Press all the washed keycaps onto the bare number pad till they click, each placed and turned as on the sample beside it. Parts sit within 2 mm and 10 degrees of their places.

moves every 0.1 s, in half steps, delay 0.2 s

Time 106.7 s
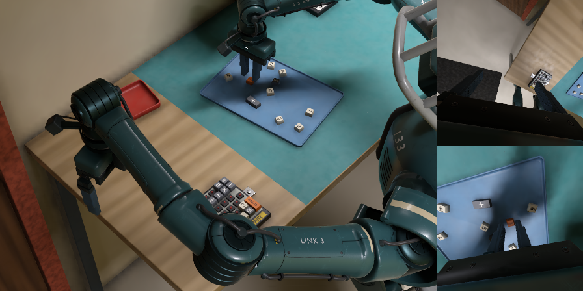C551 R513829575500600499420501560023e586757579 L448760444500600501548499588110e498728393

R500528500e491502496
R498518500e498508498
R500510500
hold
R500502500
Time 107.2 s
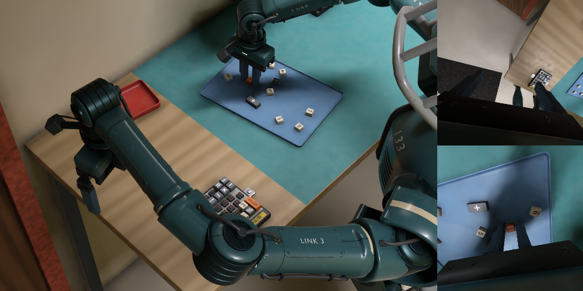C551 R513834575500600499420501560023e585758578 L448760444499600501548499588110e498728393

R500502500500500500489
hold
hold
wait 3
R500490500
R500478498
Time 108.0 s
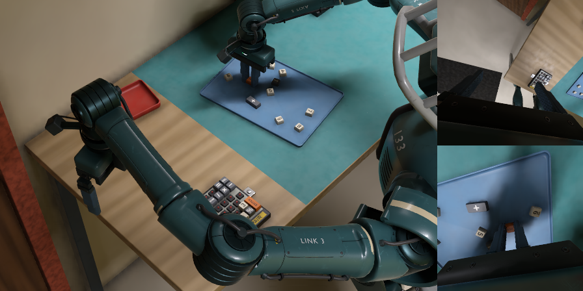C551 R513835575500600499420500560017e585758578 L448760444500600501548499588110e498728393

R496470491500506500500
R492470478500512500500
R486470458500522500500
R482474443500530500500
R477476426500540500500
